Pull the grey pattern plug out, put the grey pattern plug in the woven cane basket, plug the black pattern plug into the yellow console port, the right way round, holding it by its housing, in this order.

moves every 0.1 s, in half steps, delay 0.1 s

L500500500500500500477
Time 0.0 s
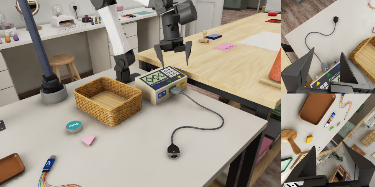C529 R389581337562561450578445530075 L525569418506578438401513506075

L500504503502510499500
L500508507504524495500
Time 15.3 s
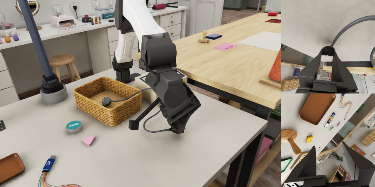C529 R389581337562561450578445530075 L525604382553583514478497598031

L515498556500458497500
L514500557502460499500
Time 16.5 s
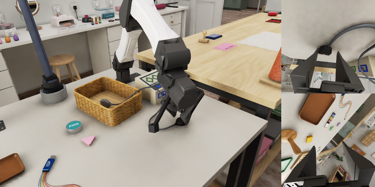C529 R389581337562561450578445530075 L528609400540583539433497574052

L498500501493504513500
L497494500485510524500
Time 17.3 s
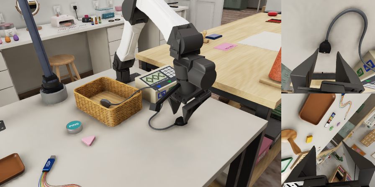C529 R389581337562561450578445530075 L527606399516597516446495584052

L503482498476516531500
L506480495473516531500
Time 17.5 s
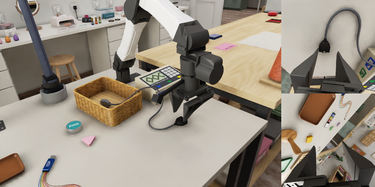C529 R389581337562561450578445530075 L527605399506599509451495587052

L508484497474516532500
L510488497476524531500
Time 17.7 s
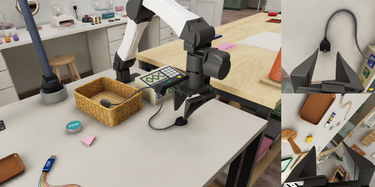C529 R389581337562561450578445530075 L528603399496600500456498590052

L509494498481558517500
L503498500481594505500
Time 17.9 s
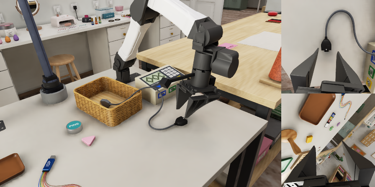C529 R389581337562561450578445530075 L528602398486599493465501594052

L504500502481616495500
L504502502481622492500
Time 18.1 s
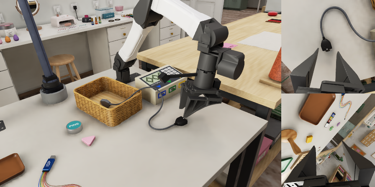C529 R389581337562561451578445530075 L529602398484598492498508600052

L502502499480624490500
L499502498480624490500
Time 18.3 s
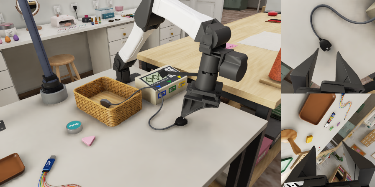C529 R389581337562561450578445530075 L529602399484598492528512595052

L499502498480624490500
L499502498481624492500
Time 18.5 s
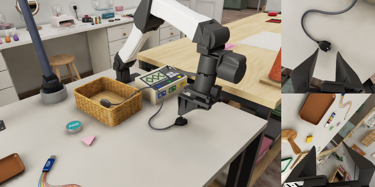C529 R389581337562561450578445530075 L529602399485598492571517568052

L499502498481626492500
L499500498480624490500
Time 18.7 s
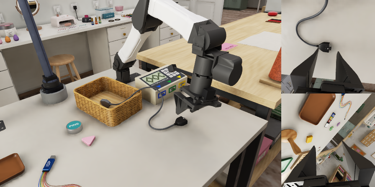C529 R389581337562561450578445530075 L529602399484598492593517534052

L497498500480626490500
L497494500480624490500
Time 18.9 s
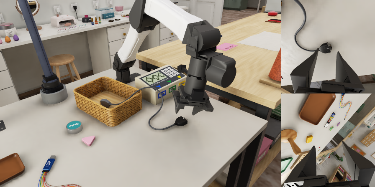C529 R389581337562561450578445530075 L529603399484598493599515492052

L499494498478624491500
L499494498478616491500
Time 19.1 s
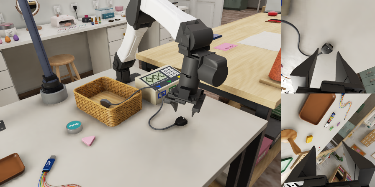C529 R389581337562561450578445530075 L529602399484598493587511453052

L499496498485578494500
L498498497493538498500
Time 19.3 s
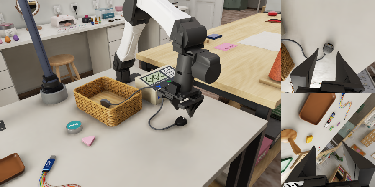C529 R389581337562561450578445530075 L529602399484598492565505424052

L498498497
hold
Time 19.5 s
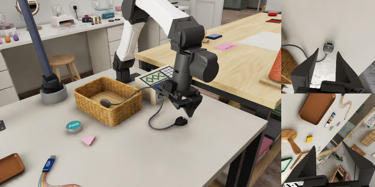C529 R389581337562561450578445530075 L529602399484598493559504419052

L498500497
L494518495
L488536491
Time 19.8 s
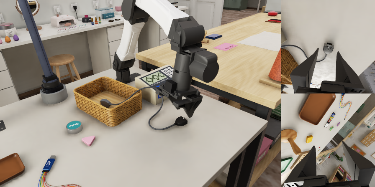C529 R389581337562561450578445530075 L529602399483598493558504419052

L487546493
L489546496503500500500
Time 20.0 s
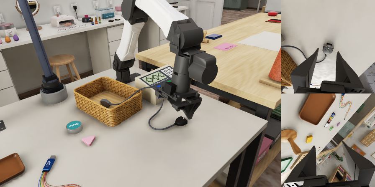C529 R389581337562561450578445530075 L529605398484598492558503419052

L493532500
hold
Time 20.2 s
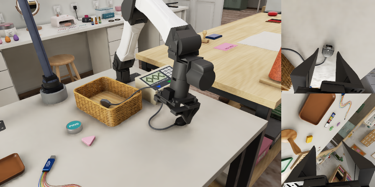C529 R389581337562561450578445530075 L528609397484598492558503419052

hold
L497506500501500502460
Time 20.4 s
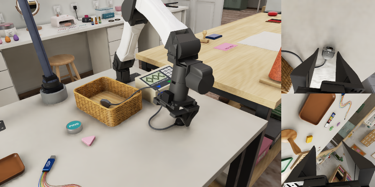C529 R389581337562561450578445530075 L527610397484598493558503419052

L497506500501500502460
L496506498501500502460
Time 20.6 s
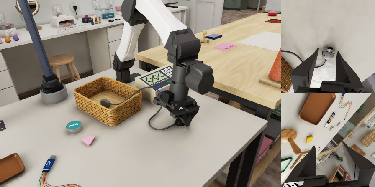C529 R389581337562561450578445530075 L528610397484598493558504419052

L497504500500500500468
hold
